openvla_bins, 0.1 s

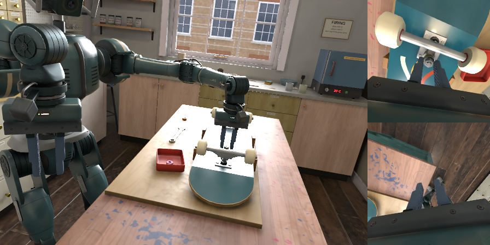R -238 79 483, -10 94 33, -92 3 -38, 26. L 149 77 951, -11 94 33, -99 -13 4, 23. Base. Camera 492, 10 -94 -32

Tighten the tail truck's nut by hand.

128 128 128 128 128 128 59 128 128 128 128 128 128 0 128 128 128
